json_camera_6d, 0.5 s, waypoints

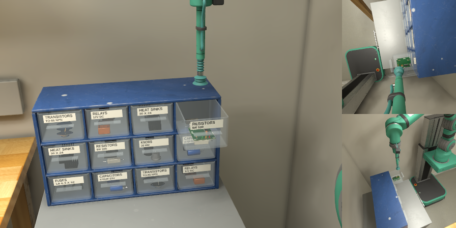R 63 -66 834, 2 92 39, -16 -38 91, 40. Camera 581, -2 -92 -38
{"arm": {"position": [0.063, -0.066, 0.834], "rotation": [-0.986, 0.085, -0.143, -0.165, -0.383, 0.909], "gripper": 0.040}}

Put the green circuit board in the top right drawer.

{"arm": {"position": [0.063, -0.072, 0.826], "rotation": [-0.986, 0.085, -0.143, -0.164, -0.376, 0.912], "gripper": 0.040}}
